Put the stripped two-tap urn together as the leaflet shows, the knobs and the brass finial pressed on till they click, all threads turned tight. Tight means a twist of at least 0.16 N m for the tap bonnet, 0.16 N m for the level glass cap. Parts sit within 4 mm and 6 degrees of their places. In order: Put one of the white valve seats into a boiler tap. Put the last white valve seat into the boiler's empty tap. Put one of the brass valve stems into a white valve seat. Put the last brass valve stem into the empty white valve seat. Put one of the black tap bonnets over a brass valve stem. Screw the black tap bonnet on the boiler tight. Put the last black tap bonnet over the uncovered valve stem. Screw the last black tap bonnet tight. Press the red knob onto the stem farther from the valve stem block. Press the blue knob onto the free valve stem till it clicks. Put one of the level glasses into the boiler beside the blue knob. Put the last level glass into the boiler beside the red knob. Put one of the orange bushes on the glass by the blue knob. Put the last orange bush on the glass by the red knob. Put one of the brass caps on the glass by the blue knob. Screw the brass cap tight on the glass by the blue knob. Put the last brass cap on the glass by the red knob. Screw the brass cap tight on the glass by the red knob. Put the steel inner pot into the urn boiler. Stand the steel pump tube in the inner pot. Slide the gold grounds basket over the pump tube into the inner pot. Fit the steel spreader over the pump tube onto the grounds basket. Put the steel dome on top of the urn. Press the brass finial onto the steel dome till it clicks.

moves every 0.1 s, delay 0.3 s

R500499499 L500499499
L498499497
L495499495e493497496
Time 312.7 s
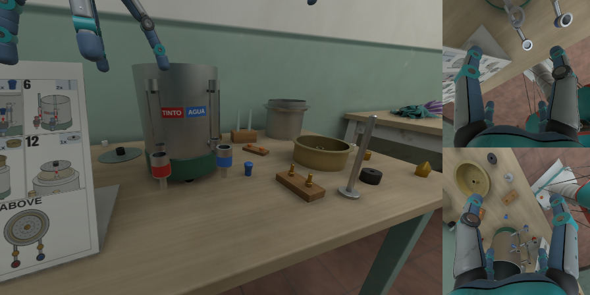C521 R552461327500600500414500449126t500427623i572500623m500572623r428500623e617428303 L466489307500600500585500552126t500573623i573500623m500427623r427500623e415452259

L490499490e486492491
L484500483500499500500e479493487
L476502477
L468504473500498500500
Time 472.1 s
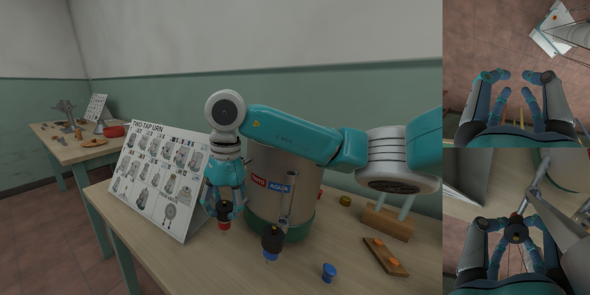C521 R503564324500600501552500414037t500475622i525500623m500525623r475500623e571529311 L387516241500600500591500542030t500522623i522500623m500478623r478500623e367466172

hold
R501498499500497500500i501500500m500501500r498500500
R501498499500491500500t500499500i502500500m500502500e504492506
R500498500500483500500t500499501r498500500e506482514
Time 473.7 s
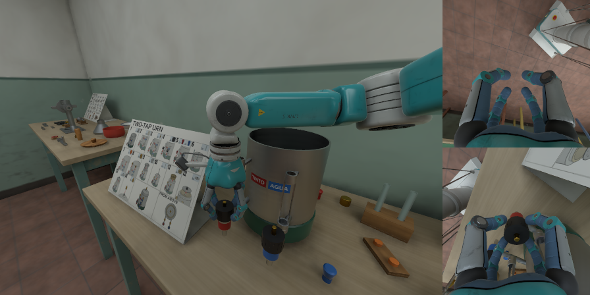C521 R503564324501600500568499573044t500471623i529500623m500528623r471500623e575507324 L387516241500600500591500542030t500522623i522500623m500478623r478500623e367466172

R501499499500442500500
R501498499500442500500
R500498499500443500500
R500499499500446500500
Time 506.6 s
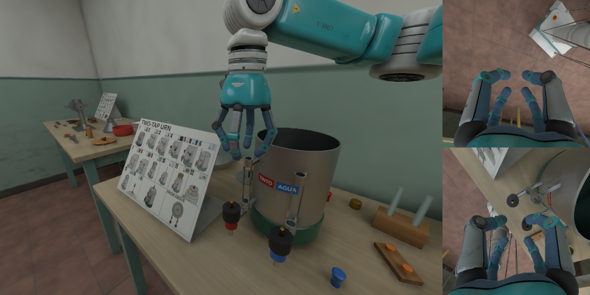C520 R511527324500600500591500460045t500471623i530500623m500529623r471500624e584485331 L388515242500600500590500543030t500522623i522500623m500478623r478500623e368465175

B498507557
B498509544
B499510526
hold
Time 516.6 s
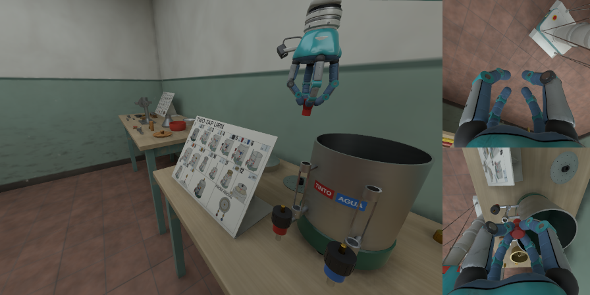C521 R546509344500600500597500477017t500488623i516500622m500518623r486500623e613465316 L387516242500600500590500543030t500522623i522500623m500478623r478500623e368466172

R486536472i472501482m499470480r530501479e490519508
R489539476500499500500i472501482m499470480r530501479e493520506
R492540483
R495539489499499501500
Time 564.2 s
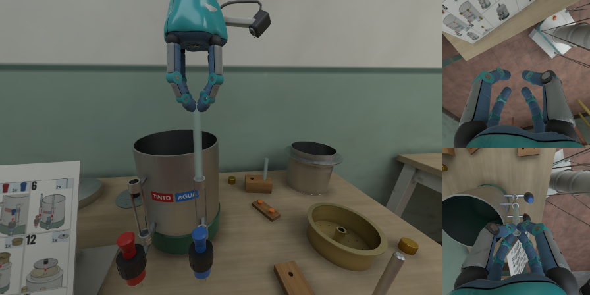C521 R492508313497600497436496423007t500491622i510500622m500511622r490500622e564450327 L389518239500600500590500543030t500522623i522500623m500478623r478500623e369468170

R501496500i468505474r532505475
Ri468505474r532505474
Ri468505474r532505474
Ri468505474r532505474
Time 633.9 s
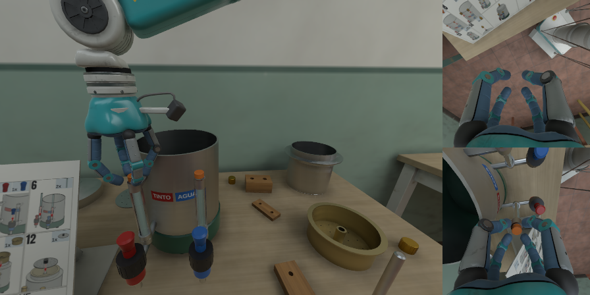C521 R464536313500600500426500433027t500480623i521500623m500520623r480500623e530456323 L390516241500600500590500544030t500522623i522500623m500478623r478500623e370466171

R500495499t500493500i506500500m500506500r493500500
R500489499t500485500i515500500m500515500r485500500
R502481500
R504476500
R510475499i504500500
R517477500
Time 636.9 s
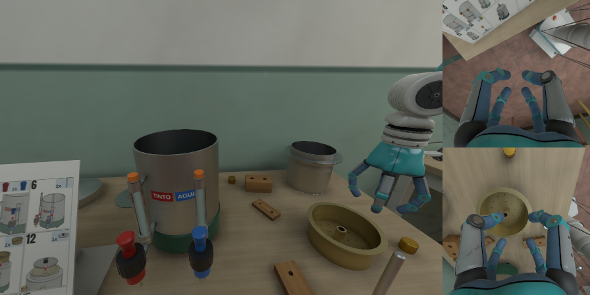C521 R589559324500600500428500430057t500465623i535500623m500535623r465500623e631456295 L390516241500600500590500544030t500522623i522500623m500478623r478500623e370466171

R540524504501499500500
R534522504
R525519503
R517516502
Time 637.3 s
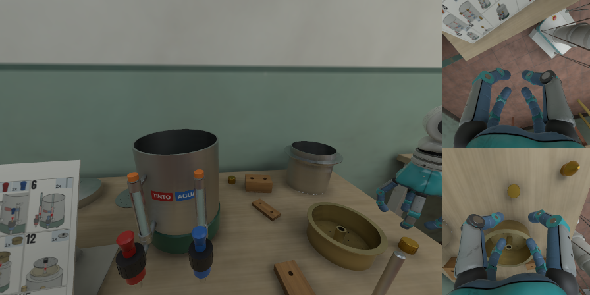C521 R611572326500600500429500430057t500465623i535500623m500535623r465500623e632457294 L390516241500600500590500544030t500522623i522500623m500478623r478500623e370466171

R509512501
R503508500
hold
R500500499
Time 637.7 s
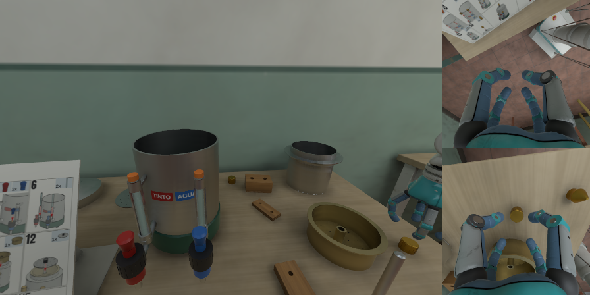C521 R621580328500600501429500430057t500465623i535500623m500535623r465500623e630460299 L390516241500600500590500544030t500522623i522500623m500478623r478500623e370466171

hold
hold
hold
R499502500499500500500t500505500i495500500m500495500r505500500
R500506500
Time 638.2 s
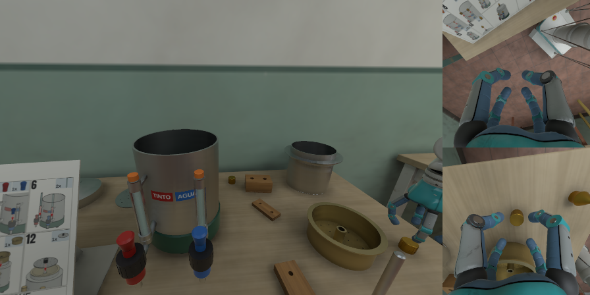C521 R621582328500600501429501430057t500465623i535500623m500535623r465500623e629462300 L390516241500600500590500544030t500522623i522500623m500478623r478500623e370466171

R500512500t500505500i495500500m500494500r505500500e497512508
R501516499t500505500i495500500m500494500r505500500
R501517498t500505500i495500500m500494500r505500500
R500513500t500505500i495500500m500494500r505500500
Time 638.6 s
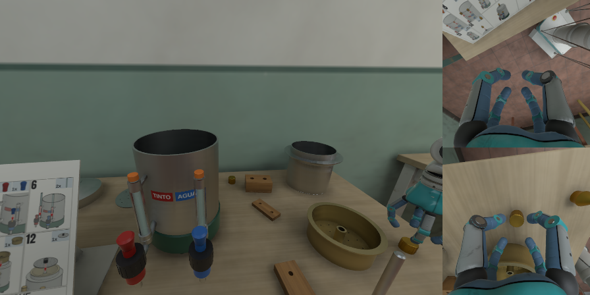C521 R621584328500600500429500429049t500469623i531500623m500532623r469500623e628463302 L390516241500600500590500544030t500522623i522500623m500478623r478500623e370466171

R500508500t500505500i495500500m500494500r505500500
R500505500t500505500i495500500m500494500r505500500
Rt500505500i495500500m500494500r505500500
Rt500505500i495500500m500494500r505500500
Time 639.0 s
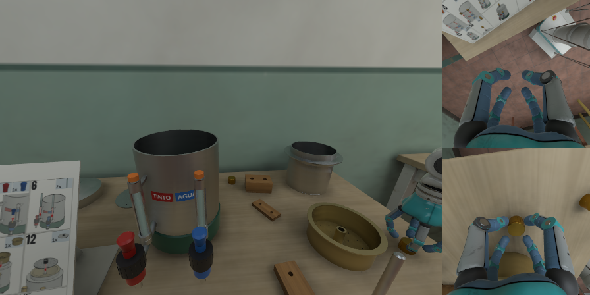C521 R620593324500600500429500430037t500475623i526500623m500525623r474500623e626470302 L389517239500600500590500543030t500522623i522500623m500478623r478500623e369468170

Ri495500500m500494500r505500500
Rt500500499i499500500m500499499r506500500
Rt500503499i498500499m500496498r502500499
Rt500510496i488500495m500486494r511500495
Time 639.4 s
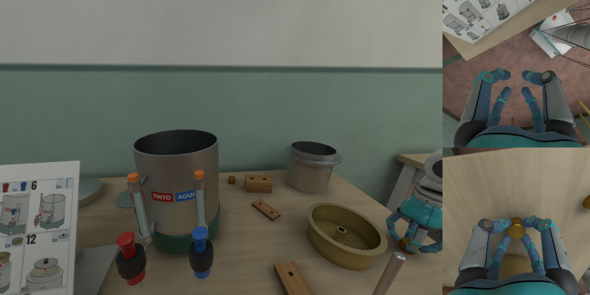C521 R620594324500600500429500430027t500480624i521500624m500520624r480500624e625471303 L389517239500600500590500543030t500522623i522500623m500478623r478500623e369468170

Rt500516493i478500489m500477488r520500489
Rt500520490i472500484m500471483r525500485
hold
Ri475500485
Rm500473484
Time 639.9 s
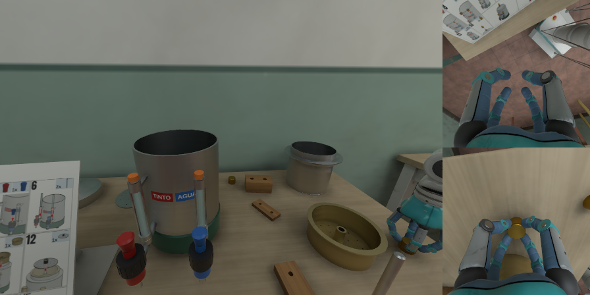C521 R620594324500600500429500430025t500481623i520500623m500519624r482500623e625471303 L389517239500600500590500543030t500522623i522500623m500478623r478500623e369468170

R500494500
R500489500
R499481499500497500500
R496473499500494500500
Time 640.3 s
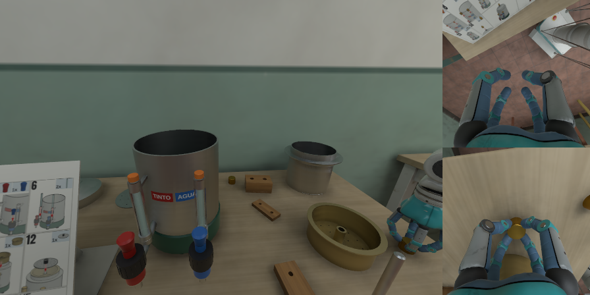C521 R620594324500600500429500430024t500482623i519500623m500518623r482500623e625471303 L389517239500600500590500543030t500522623i522500623m500478623r478500623e369468170

R488469499500491500500
R479467497500489501500
R468466496500485501500
R460467495500480500500
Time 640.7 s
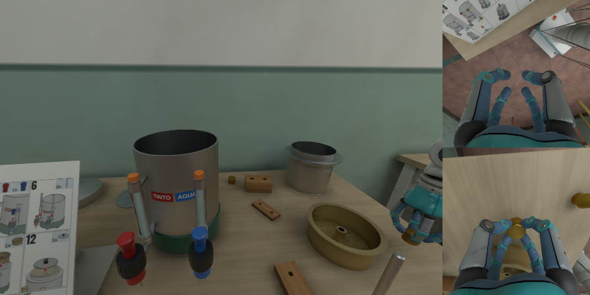C521 R619584324501600500433500426024t500482623i519500623m500518623r482500623e628465299 L389517239500600500590500543030t500522623i522500623m500478623r478500623e369468170

R454469495500473500500
R450470495500467500500
R448471495500462500500
R448473495500457501500
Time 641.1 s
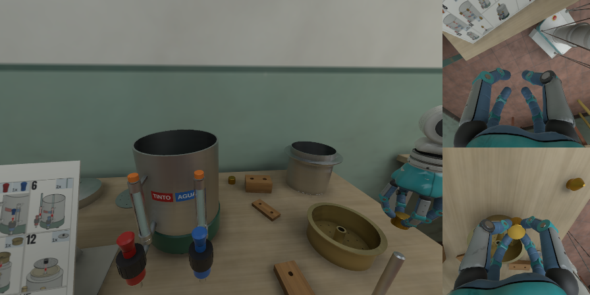C521 R603570323500600500455500411024t500482623i519500623m500518623r482500623e631458292 L389517239500600500590500543030t500522623i522500623m500478623r478500623e369468170

R453476495500456501500
R456478495500455500500
R458479495500455500500
R459480495500455500500e482501523
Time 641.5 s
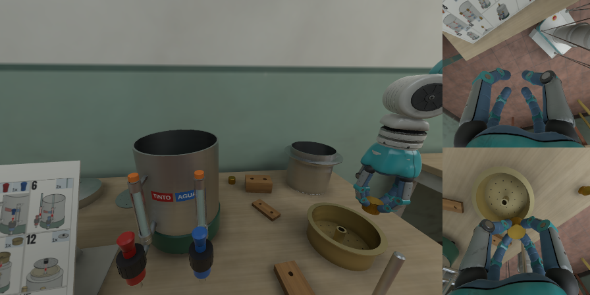C521 R581558321500600500515500401024t500482623i519500623m500518623r482500623e629457294 L389517239500600500590500543030t500522623i522500623m500478623r478500623e369468170

R459480495500455501500
R460481496500455501500
R459481496499455500500
R458480496500455500500
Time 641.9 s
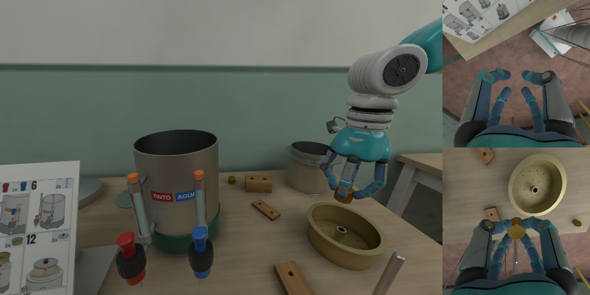C521 R562550319500600500575500434024t500482623i519500623m500518623r482500623e623459303 L389517239500600500590500543030t500522623i522500623m500478623r478500623e368468170

R455479496500455501500e464495525
R452478495500455501500e457494525
R449477495500458500500e453494524
R446476495500461500500e449493521
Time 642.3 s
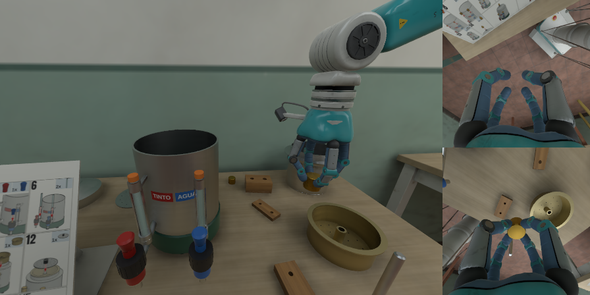C521 R543541317500600500600500497024t500482623i519500623m500518623r482500623e611459314 L389517239500600500590500543030t500522623i522500623m500478623r478500623e369468170

R448477495500467501500e450493515
R450478495500473501500e452493511
R455481495500479501500
R458483496500484501500
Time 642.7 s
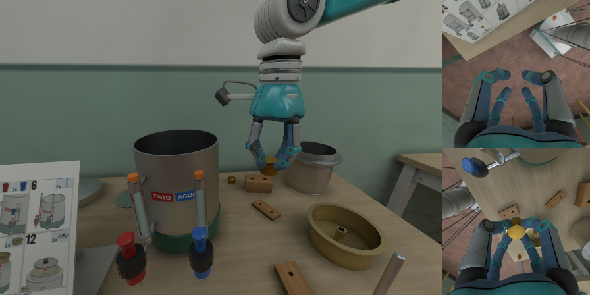C521 R517531315500600500579500561024t500482623i519500623m500518623r482500623e585455325 L389517239500600500590500543030t500522623i522500623m500478623r478500623e369468170

R464488497500488500500
R471492497500491500500
R479498498501494501500
R486504498501496501500
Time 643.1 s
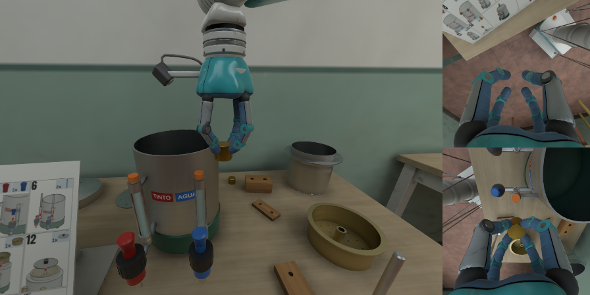C521 R500524314500600499562501578024t500482623i519500623m500518623r482500623e571454328 L389518239500600500590500543030t500522623i522500623m500478623r478500623e369468170

R494507499
R499506499500499500500
R501503499
hold
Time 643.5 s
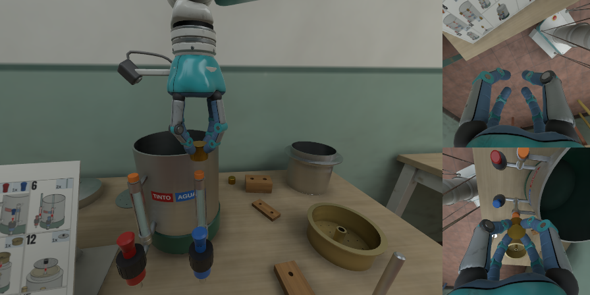C521 R491525313500600500555500583024t500482623i519500623m500518623r482500623e561455328 L389518239500600500590500543030t500522623i522500623m500478623r478500623e369468170

hold
hold
hold
R500500499
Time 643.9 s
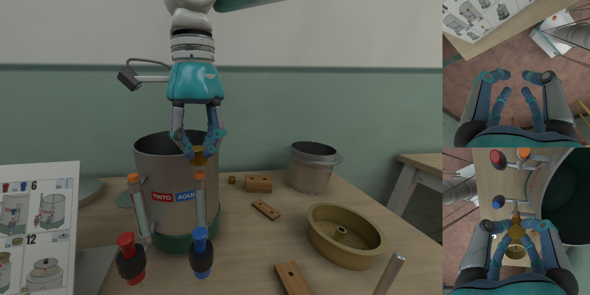C521 R491527313500600500555500584024t500482623i519500623m500518623r482500623e560456328 L389517239500600500590500543030t500522623i522500623m500478623r478500623e369468170

R500502499
R501504498
R501504498
R500504498
